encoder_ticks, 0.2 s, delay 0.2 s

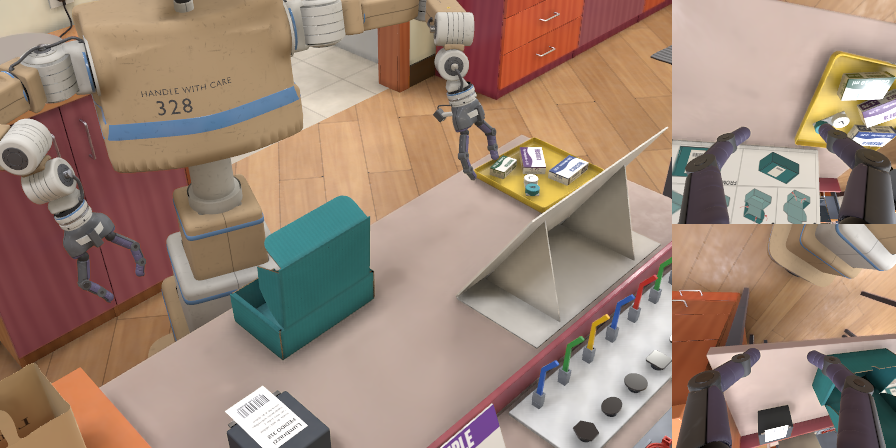R joints 90 57 -86 123 -73 0 45, 364 -244 916, 15 30 -94, -39 89 23, 54, tips 0 -36 146, 0 35 147. L joints 105 108 -103 128 -77 -21 49, 257 561 895, 34 20 -92, -52 85 -1, 80, tips 0 49 146, 0 -48 147. Torso joints 482. Base. Camera 1546 -215 1846, -76 25 -60, 35 94 -5
3076,2692,1071,3446,1217,2049,2556,54,0,-36,146,0,35,147,3245,3280,875,3502,1171,1812,2600,80,0,49,146,0,-48,147,482,0,0,2048

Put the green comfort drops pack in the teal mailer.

3077,2690,1074,3445,1213,2051,2557,54,0,-36,146,0,35,147,3134,3442,892,3328,1347,1890,2274,80,0,49,146,0,-48,147,481,0,0,2048
